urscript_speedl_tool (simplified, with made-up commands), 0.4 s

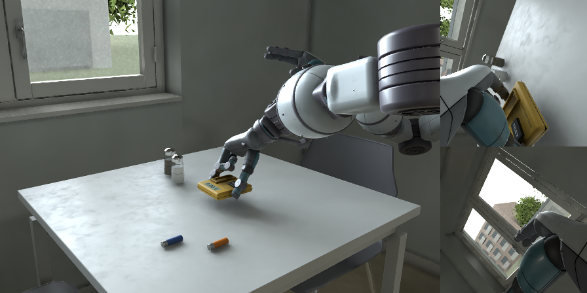R 188 102 1284, -89 -10 -45, -39 -35 85, 119, tips 21 -14 152, 30 130 154, 6 130 155. L 12 399 1039, -46 84 -30, 55 0 -83, 65, tips 22 0 154, 21 -114 155, 9 -55 79. Camera 449, 0 27 96, 100 0 0

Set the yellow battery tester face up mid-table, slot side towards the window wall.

right: speedl(in_tool([0.000, 0.000, 0.000, 0.00, 0.00, 0.00]), a=5)
right: rq_move(0)
right: set_thumb([0.000, 0.000, 0.000])
right: set_index([0.000, 0.000, 0.000])
right: set_middle([0.000, 0.000, 0.000])
left: speedl(in_tool([0.027, -0.064, 0.048, -0.09, 0.00, -0.14]), a=5)
left: rq_move(149)
left: set_thumb([0.000, 0.000, 0.000])
left: set_index([0.000, 0.000, 0.000])
left: set_middle([0.000, 0.000, 0.000])
